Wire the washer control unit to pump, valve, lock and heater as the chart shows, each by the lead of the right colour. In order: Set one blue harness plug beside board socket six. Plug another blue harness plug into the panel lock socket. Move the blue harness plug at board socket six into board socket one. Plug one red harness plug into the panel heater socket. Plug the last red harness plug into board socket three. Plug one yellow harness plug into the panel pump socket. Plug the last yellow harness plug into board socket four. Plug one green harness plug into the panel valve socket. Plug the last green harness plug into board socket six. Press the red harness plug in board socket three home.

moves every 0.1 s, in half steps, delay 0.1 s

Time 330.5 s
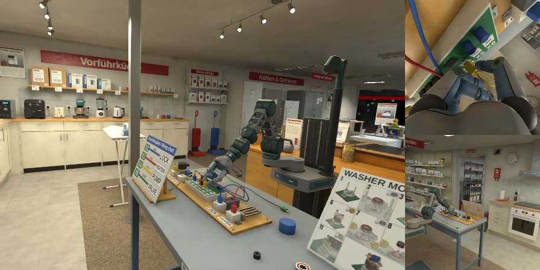C509 R510598522434563459446422468000t500521629i520500657m500481596r480500658e591506583

R492500507
R491498508
R492494507r492500503
R491492505i499500500r490500503
R493494504i498500500r489500504
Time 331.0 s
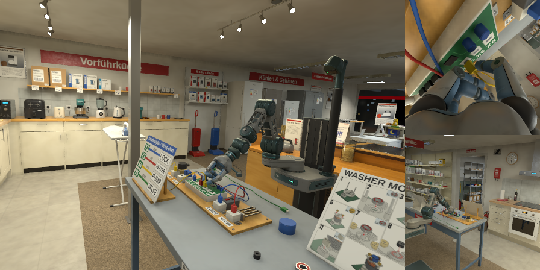C509 R510597523434563459446422468000t500521629i521500657m500481596r480500657e591506583

R495496503
Ri499500500
hold
Rr493500503
Rr494500503
R497496502r495500502
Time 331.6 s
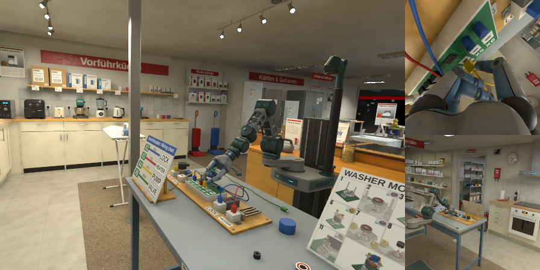C509 R510597523434563459446422468000t500521629i520500658m500481596r479500658e591506584

R496494500r496500502
R495490499i501500500r497500501
R495488499r498500500
Rr499500499
Rr501500499
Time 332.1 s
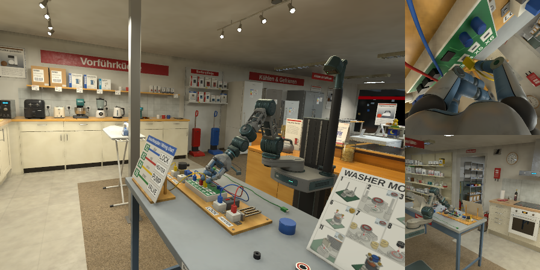C509 R509595523434563460446422468000t500521629i520500658m500481596r478500658e591506584

Ri499500500r501500499
Rr501500500
hold
Ri494500500r506500500
Ri491500500r509500500
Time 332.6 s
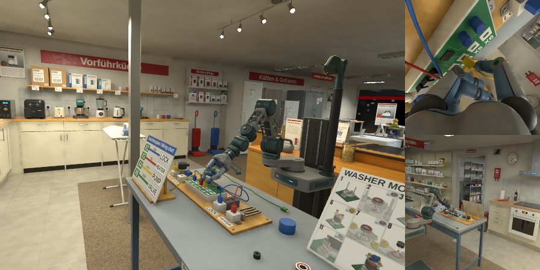C509 R509595522434563460446422468000t500521629i519500658m500481596r482500657e591505584

Ri491500500r509500500
Ri492500499
Ri490500498r503500500
Ri489500497r504500500
Ri488500496r506500499
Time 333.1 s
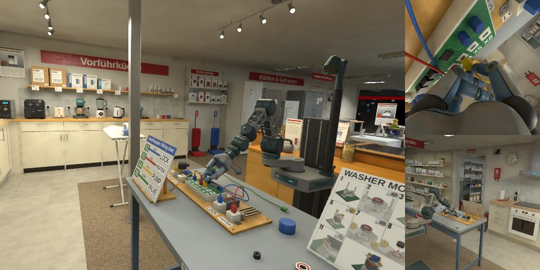C509 R509595522433563459446422468000t500521629i509500658m500481596r488500658e591505584

R500502500502500499500r508500498
Ri492500494r509500496
Ri498500497r510500494
R501504502i503500499
hold
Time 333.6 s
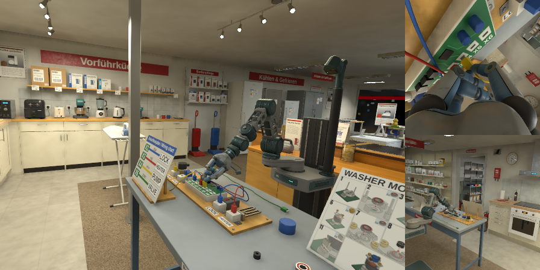C509 R509595522433563460446422468000t500521629i511500658m500481596r491500658e592505584

hold
hold
Ri494500498r497500501
Ri491500497r495500502
R502506499500502500500i489500496r493500502
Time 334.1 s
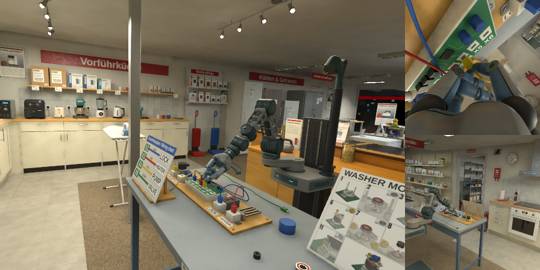C509 R509595523433563460446422468000t500521629i510500658m500481596r490500658e592505584

R501508502500504500500i489500496
R499512503i492500496r498500500
R499516505502502499500i495500497r503500499
R499516505
Ri504500501r505500499
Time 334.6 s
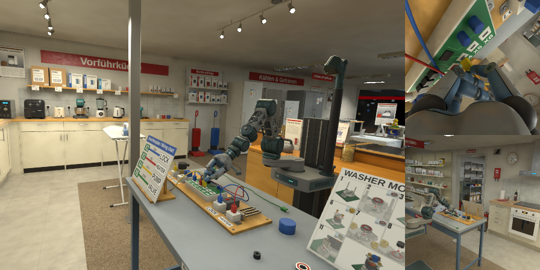C509 R509595522432562460446421469000t500521629i507500657m500481596r487500658e592506583

Ri505500501r508500498
Ri506500501r510500498
Ri505500501r509500498
Ri502500501
Ri498500500r503500498
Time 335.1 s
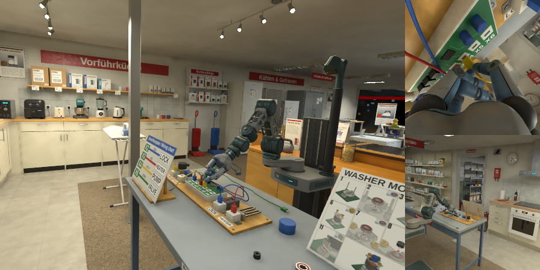C509 R509595523432562461446421469000t500521629i514500658m500481596r494500658e591506583

R502516499
R502522499
R503528501
R503534501i495500499r496500500
R503536501i492500499r494500500
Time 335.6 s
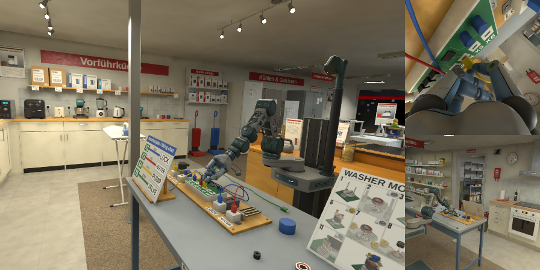C509 R509597523432561461447421470000t500521629i512500658m500481596r492500657e591506582

Ri491500498r493500500
R497524502i491500498r494500501
R496514505i494500498r498500501
R494506506i497500499r502500502
R492500507
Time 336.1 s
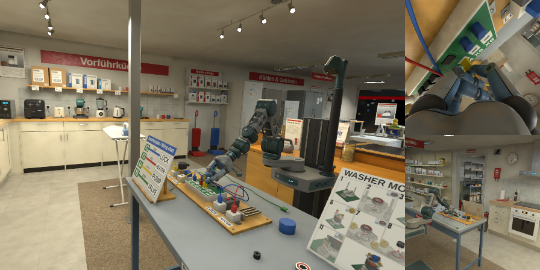C509 R510597522432562460446422469000t500521629i507500658m500481596r487500657e591506583

R492496507
Ri503500499r504500499
R494498501i505500500r504500499
Ri507500500r505500498
Ri503500499r502500499
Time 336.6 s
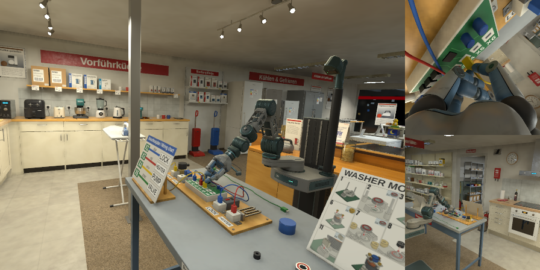C509 R509596523433563461445422469000t500521629i513500658m500481596r492500657e591506583

Ri498500498r500500499
R502496499i495500498r497500500
R503494498i494500499
Ri491500499
Ri496500500
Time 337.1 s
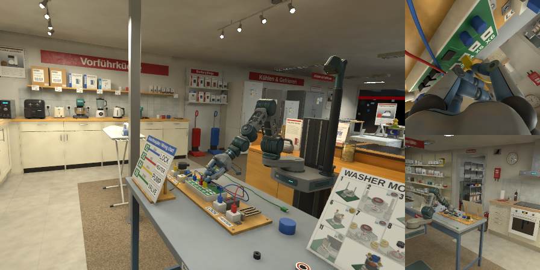C509 R509595523433563461445422469000t500521629i510500657m500481596r490500657e592505583

R501500502i499500500r500500501
Ri501500500r501500500
hold
hold
Ri509500500r492500500
Ri508500500
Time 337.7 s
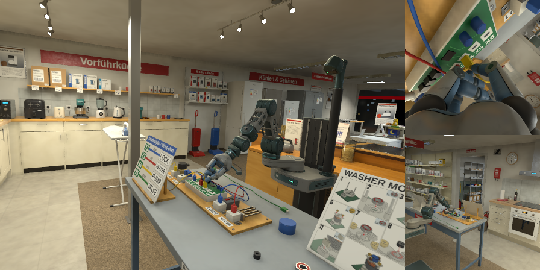C509 R509595523433563461445422469000t500521629i511500658m500481596r489500657e592505584

hold
hold
hold
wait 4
R507490505
R517480509
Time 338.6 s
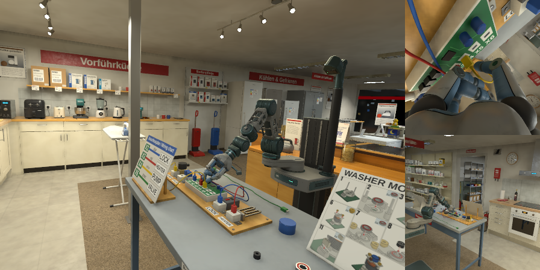C509 R510595523433563461445422469000t500521629i518500658m500481596r483500657e593505584

R524470514
R529464518
R534456527502500499500
R536448535504498500500
R539440544512492497500
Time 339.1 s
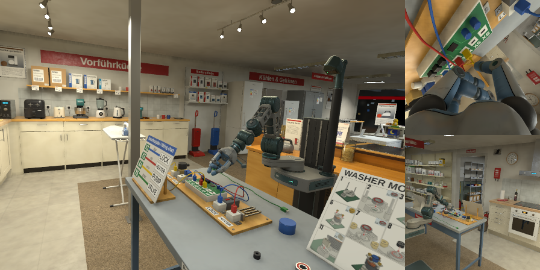C509 R518584529433563462446423468000t500521629i518500658m500481596r482500657e602500594

R540440553521484492500e546486584
R536452570533478490500e536492583
R528468585543472487500
R521492592548468484500
R515508593549466485500
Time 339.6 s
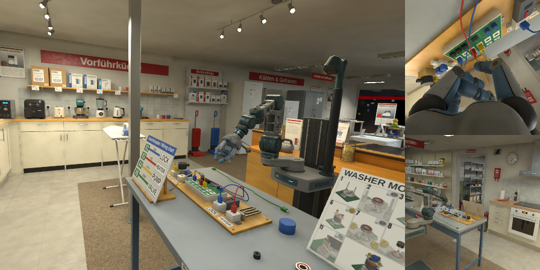C509 R527575548446579471449442436000t500521629i518500658m500481596r482500657e611498612

R508520594551466484500
R507526595551466484500
R504528595551466484500
R505528596551466484500
R505528596551468484500
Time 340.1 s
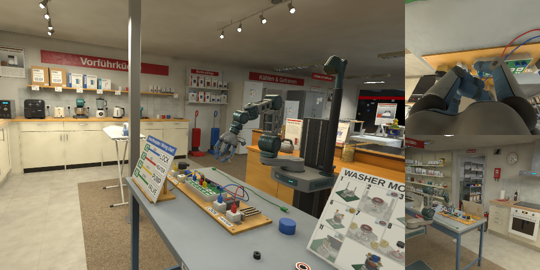C509 R529581573463593495469483406000t500521629i518500658m500481596r482500657e609498615

R506528594551468484500
R506530591552466486500
R506536591552466486500
R507542588552468486500
R505546585552468486500
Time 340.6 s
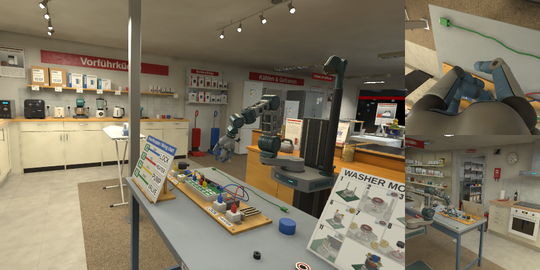C509 R532590597472592527498528404000t500521629i518500658m500481596r482500657e604498611

R504548574552466486500
R503546565552466486500
R503542554546470487500
R503538545540474489500
R502532536530480492500
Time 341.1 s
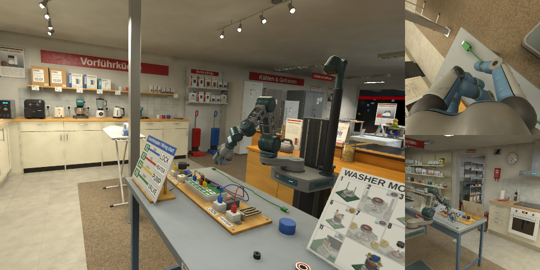C509 R533601614471579555528561426000t500521629i518500658m500481596r482500657e594502600

R503526526520486495500
R502514515
hold
R500500500
hold
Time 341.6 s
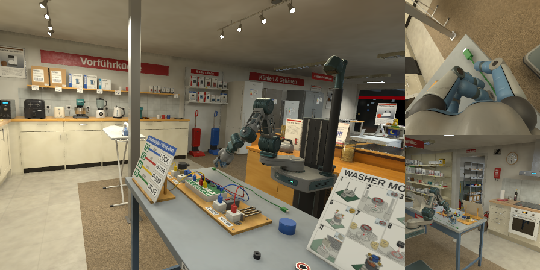C509 R533604618470574560534567434000t500521629i518500658m500481596r482500657e592504597

hold
Ri509500500r492500500
hold
Ri507500500r493500500
hold
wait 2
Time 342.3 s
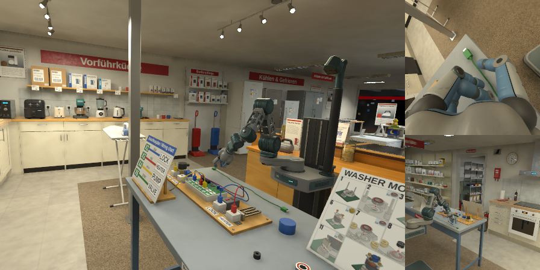C509 R533604618470574560534567434000t500521629i526500658m500481596r474500658e592504597

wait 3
R489510518
R482520536
R475530549
R477532548
R481530539
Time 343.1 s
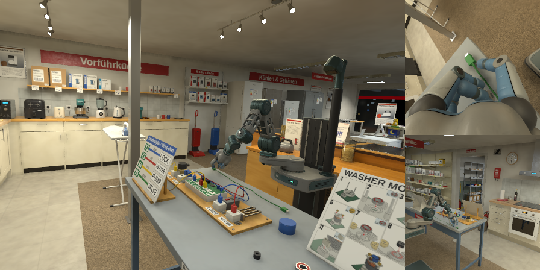C509 R529609626470574560534567434000t500521629i526500658m500481596r474500658e586506600

R485524527500500500500
R492514514
hold
hold
hold
Ri489500499r511500499
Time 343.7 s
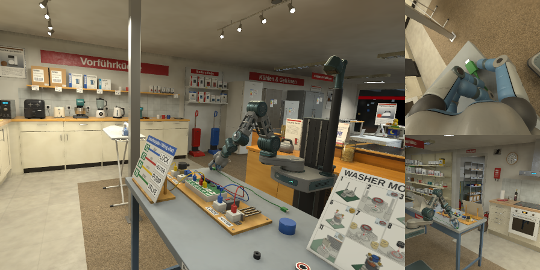C509 R527613630470574560534567434000t500521629i526500658m500481596r474500658e583508600

Ri480500491r520500491
Ri480500491r520500491
Ri481500489r519500489
Ri481500489r519500489
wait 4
R498486504
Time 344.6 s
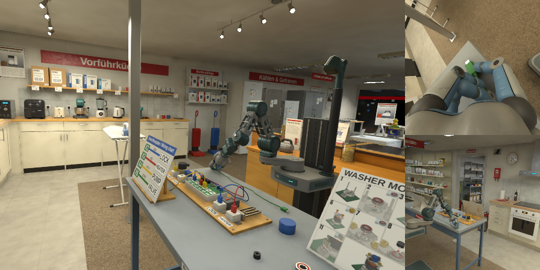C509 R527613630470574560534567434000t500521629i517500655m500481596r483500655e583508600

R495472507498502501500
R492456514492506502500
R489444518484512505500
R485430522473520509500
R479420524463528512500
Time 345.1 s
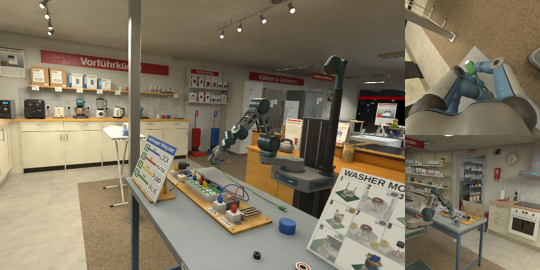C509 R525601633472580554525560424000t500521629i517500655m500481596r483500655e591502611

R472410528457532513500
R463402528452534514500
R456398528452534514500
R452398528452534514500
R448400526452534516500e504500551
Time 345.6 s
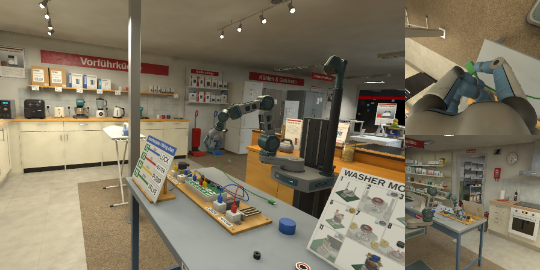C509 R515576639473593526493525403000t500521629i517500655m500481596r483500655e601499626

R446402522452534516500
R442406511451534515500
R436414493451534515500
R437440463451534515500
R444468431451534515500
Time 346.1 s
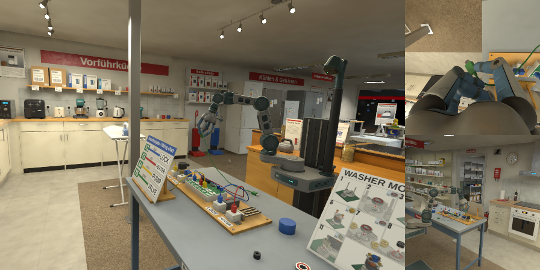C509 R500553639463593497463482409000t500521629i517500655m500481596r483500655e595501638

R454500404449534516500
R463520392447534517500
R469532391447534517500
R472536391449534516500
R473540389452532514500
